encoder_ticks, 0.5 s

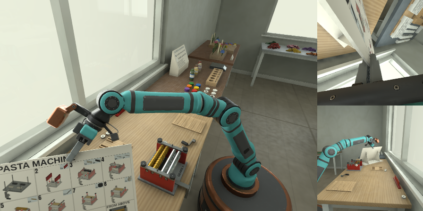R joints -46 30 50 23 57 10, 720 783 259, 23 71 -67, -58 65 49, 3. Base. Camera 302 1057 740, 33 -78 -53, -91 -42 6
1527,2387,2618,2312,2696,2160,3,0,0,2048

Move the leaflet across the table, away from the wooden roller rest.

1529,2384,2626,2319,2696,2156,0,0,0,2048
